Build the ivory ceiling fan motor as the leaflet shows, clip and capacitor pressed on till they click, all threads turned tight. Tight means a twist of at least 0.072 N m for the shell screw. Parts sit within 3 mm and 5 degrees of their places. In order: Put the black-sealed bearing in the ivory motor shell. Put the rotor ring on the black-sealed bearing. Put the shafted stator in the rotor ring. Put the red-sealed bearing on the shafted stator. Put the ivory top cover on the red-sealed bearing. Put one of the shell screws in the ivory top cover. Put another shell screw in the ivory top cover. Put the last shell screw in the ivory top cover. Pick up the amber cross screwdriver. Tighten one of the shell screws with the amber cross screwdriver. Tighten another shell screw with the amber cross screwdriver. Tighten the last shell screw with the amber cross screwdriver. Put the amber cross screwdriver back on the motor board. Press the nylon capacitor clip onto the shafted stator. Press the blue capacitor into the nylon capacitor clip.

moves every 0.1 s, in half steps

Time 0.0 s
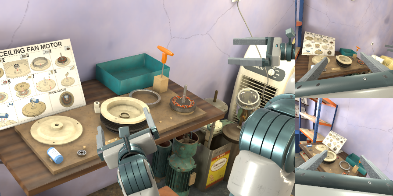C528 R591633598408521532528480594128e702684552 L497652493485508599589457517128e547705380

R501498498 L501498498
R504486500
R509470508
R519444519
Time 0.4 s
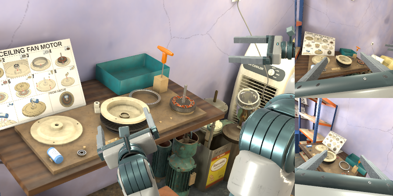C528 R591631598408521532528480594128e703682553 L497652493485508599589457517128e547705380

R527418528
R533400534
R535394535
R531406530
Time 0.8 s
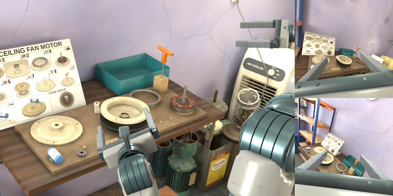C528 R597616604408521532528480594128e705672564 L497652493485508599589457517128e547705380

R526424523
R516450512
hold
hold
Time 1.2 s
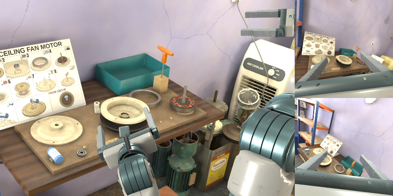C528 R599608607408521532528480594128e707664570 L497652493485508599589457517128e547705380

R501496498
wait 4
R500496496
R501496494
hold
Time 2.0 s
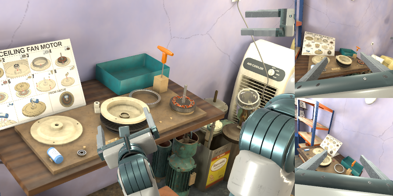C528 R599608607408521532528480594128e707664570 L497652493485508599589457517128e547705380

hold
hold
hold
B501500505
B504499517
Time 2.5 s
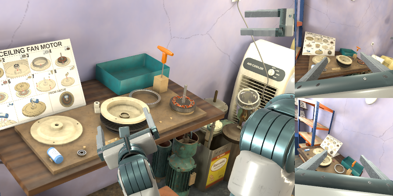C528 R598608606407521531527480594128e706664570 L496652492484508598589457517128e547705380

B507498533
B510497548
B513496559
B515496567
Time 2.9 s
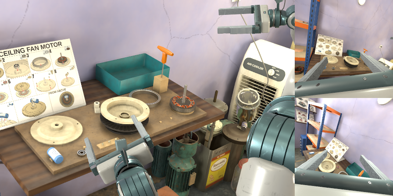C528 R575608605404521519515480597128e687664583 L489652479472508596586457528128e553705374

B516496570
B515497569
B514497564
L503498495 B512497554
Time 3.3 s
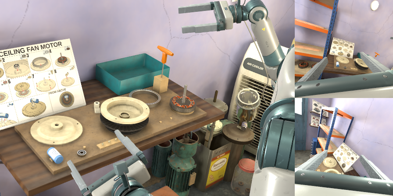C528 R536608596402521498494480598128e654664598 L480652455452508587578457546128e565705366

B509497540
B505499524
hold
hold
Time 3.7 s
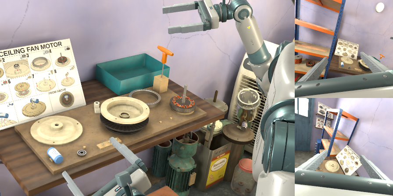C528 R526608592402521492488480597128e640664602 L478652447447508584575457551128e570705364

hold
hold
hold
hold
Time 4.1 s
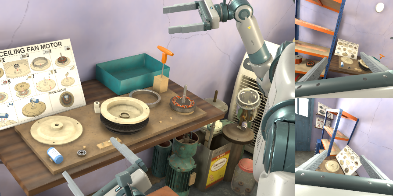C528 R526608592402521492488480597128e640664602 L478652447447508584575457551128e570705364

R500498496
R497500493498498499500
R490506494497498498500
R484510492495498497500e486504501
R476514490492496498500e477508500
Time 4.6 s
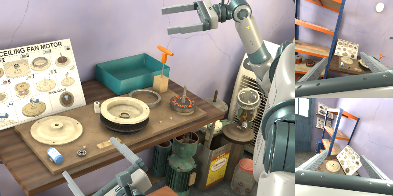C528 R525609592403521491487482597128e639663603 L479652447447508584575457551128e570705364

R471518487490494497500e472510500
R463524484489494495500e467506501
R456526480490492494500e463506503
R451532477488492493500e460506501
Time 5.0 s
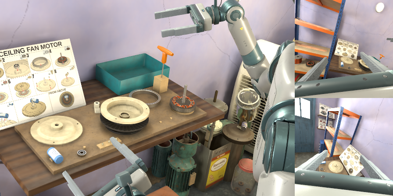C528 R519613590404523486483488598128e634665603 L478652448447508584575457551128e570705364

R445536471486490492500e454506503
R438540467486490489500e451506503
R433544460486490489500e445506502
R429546455487488487500e441504501
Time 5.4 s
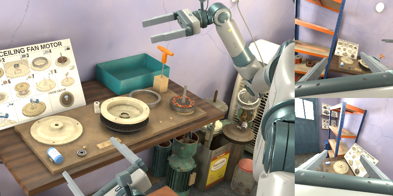C528 R509619586406527479477496597128e627666603 L478652448447508584575457551128e570705364

R426550448487488487500e437504499
R425554443488486486500e433500502
R422558436489486484500e432498501
R420562431490486482500e427494500
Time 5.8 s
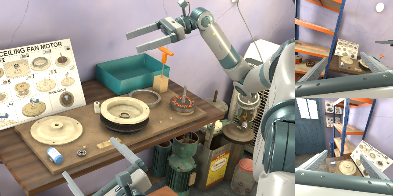C528 R497628577410533470470506595128e616666603 L478652448447508584575457551128e570705364

R422564425491486480500e426492499
R425568419492486479500e425488501
R428572419495486478500e423484500
R431574416497486477500e423480500
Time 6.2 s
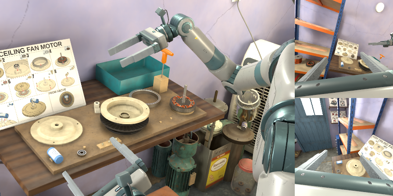C528 R483639565417541461464514592128e604665603 L478652447447508584575457551128e570705364

R434578416500486477500e422478497
R440580417503486476500e422474497
R446582420507488476500e425470497
R452582424510488476500e425468497
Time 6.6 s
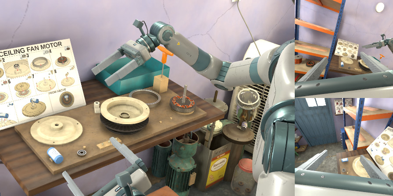C528 R473653552427552456459519589128e592661603 L478652447447508584575457551128e570705364

R459584428512490477500e428464496
R464584436512490477500e432462496
R469584446513492478500e435460496
R473582456515494479500e438460495
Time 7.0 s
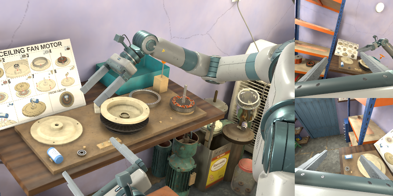C528 R466667541437563455456519588128e581655603 L478652447447508584575457551128e570705364

R480580464519494481500e440460494
R483578474520496482500e445458495
R489574484520496482500e449458495
R491570492519498484500e452458494
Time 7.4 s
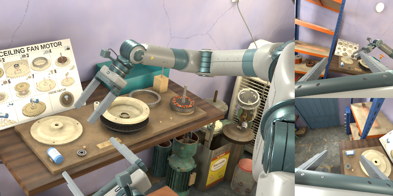C528 R463678537445573460456515588128e572648602 L478652447447508584575457551128e570705364

R493564500521498485500e456460495
R494558506520500486500e461462495
R497552512519500488500e465464495
R498546515518500490500e470468496
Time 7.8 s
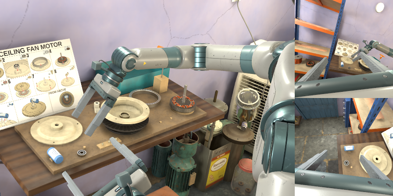C528 R461689537452581468456509589128e566642602 L478652447447508584575457551128e570705364

R500538516517500492500e473470495
R500532516514500492500e475474494
R500526516513500494500e480478495
R501522514510500495500e483480497
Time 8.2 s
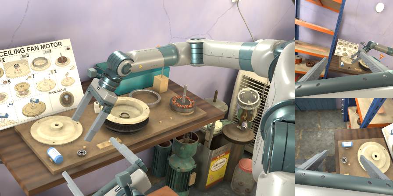C528 R461696540456587476456503590128e562638601 L478652447447508584575457551128e570705364

R502516513509500496500
R502510508
hold
hold
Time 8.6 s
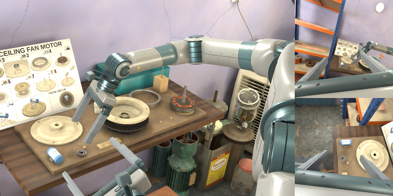C528 R460699541458588479456500590128e561636601 L478652447447508584575457551128e570705364

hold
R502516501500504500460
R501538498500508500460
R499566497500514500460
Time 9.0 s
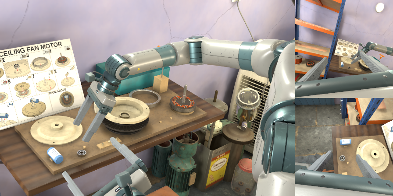C528 R460700541458588480457500590096e561637600 L478652447447508584575457551128e570705364

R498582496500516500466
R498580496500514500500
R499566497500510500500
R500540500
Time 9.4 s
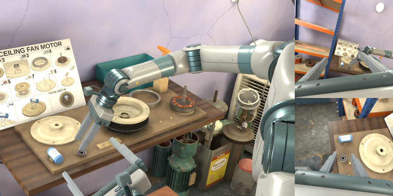C528 R460712541457589483464500593053e561644597 L478652447447508584575457551128e570705364

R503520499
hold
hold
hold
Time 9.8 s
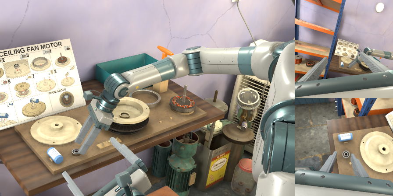C528 R460716541456588484466500594053e561646597 L478652447447508584575457551128e570705364

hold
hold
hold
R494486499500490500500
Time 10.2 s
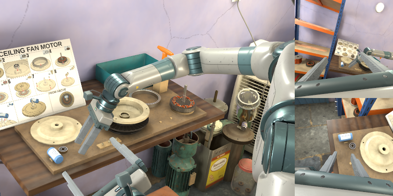C528 R460716541456588484466500594053e561646597 L478652447447508584575457551128e570705364

R484474500499480502500
R470472503498468503500
R460480504498460503500
R450490505498454503500
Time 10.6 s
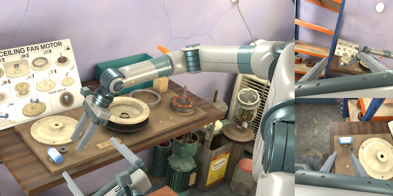C528 R456713541458588477452500588053e559643596 L478652447447508584575457551128e570705364

R443492505498450503500
R445496506498452503500
R452500506498456503500
R463510503498466503500
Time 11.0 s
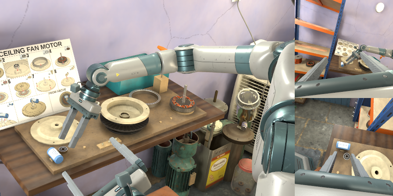C528 R447713543465587465431501572053e551642591 L478652447447508584575457551128e570705364

R475520503501476503500
R487520502501486503500
hold
R499504502
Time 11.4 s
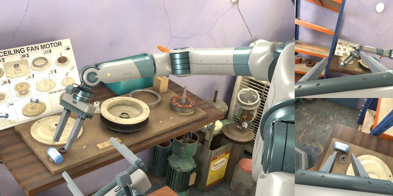C528 R443716543468587461423500564053e547644587 L478652447447508584575457551128e570705364

hold
L503498499
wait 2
R503508499
R504518500
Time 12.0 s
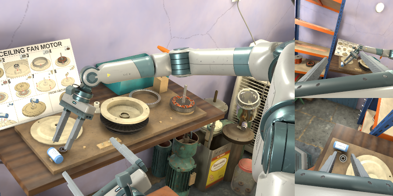C528 R443716543468587462423500564053e547644586 L478652447447508584575457551128e570705364

R504526500
R504526500
R503518499
R501510498500500500465
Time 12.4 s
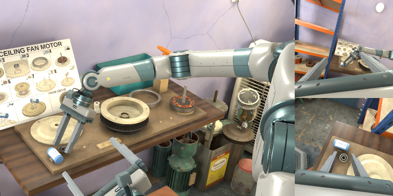C528 R444721543468587462423500564053e547646585 L478652447447508584575457551128e570705364

hold
hold
hold
R502494501
R502480501500502500500
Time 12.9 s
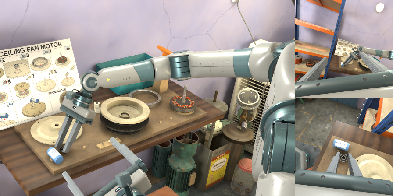C528 R443721543468587462423500564031e547646585 L478652447447508584575457551128e570705364

R502458501500506500500
R506430506500518500500
R512412514500532500500e523450547
R536416541500546500500
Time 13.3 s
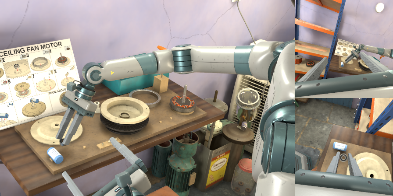C528 R444711545464587466431500572031e549642589 L478652447447508584575457551128e570705364

R558432566500556500500
R579456585498558499500
R590472594498558499500
R595484598498556499500
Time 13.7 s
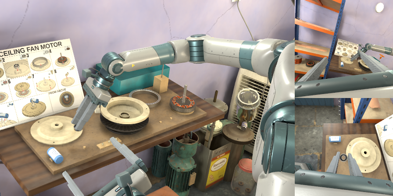C528 R456704558455587479458500591031e563635602 L479652447447508584575457551128e570705363

R595486598500554500500
R594488599500554500500
R595488598500554500500
R597488599500554500500
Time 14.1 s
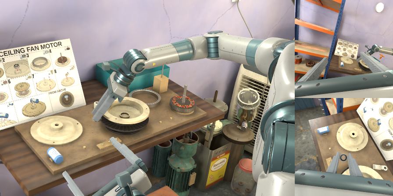C528 R471702574450587493487500599031e580634612 L479652447447508584575457551128e570705364

R597486599500554500500
R599488600500554500500
R597490599500556500500e587476527
R593500594500556500500
